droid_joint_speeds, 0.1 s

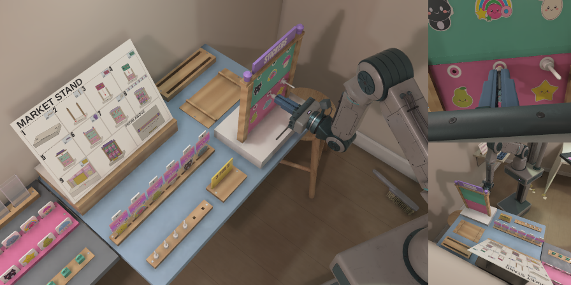R joints -5 61 -6 115 -24 -88 7, 675 98 162, 90 44 0, 44 -90 -1, 4. Torso joints 579. Base. Camera -56 643 1218, 52 -23 -83, -40 -92 1

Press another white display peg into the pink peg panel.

[0.00, 0.01, 0.01, -0.05, 0.01, 0.04, 0.01, 1.00, 0.000, 0.000, 0.000, 0.00]
